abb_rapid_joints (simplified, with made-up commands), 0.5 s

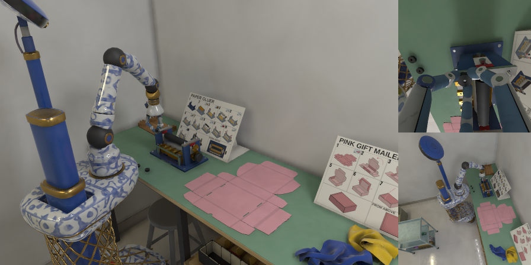R joints 0 22 5 112 -3 47 59, 475 34 149, -1 0 -100, 62 -79 0, 18, tips 0 -17 146, 18 3 146, -11 13 145. Torso joints 518. Base. Camera -823 -1084 915, 76 49 -43, 52 -85 -6
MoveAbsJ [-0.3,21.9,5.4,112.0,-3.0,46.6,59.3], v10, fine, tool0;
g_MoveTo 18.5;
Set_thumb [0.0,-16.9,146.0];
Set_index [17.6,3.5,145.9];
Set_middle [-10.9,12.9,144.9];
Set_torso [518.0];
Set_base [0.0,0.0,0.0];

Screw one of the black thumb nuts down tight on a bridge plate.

MoveAbsJ [-1.3,21.7,4.2,112.1,-2.4,46.7,63.7], v10, fine, tool0;
g_MoveTo 2.3;
Set_thumb [1.0,3.8,134.1];
Set_index [-13.9,2.7,129.8];
Set_middle [4.1,-14.1,128.6];
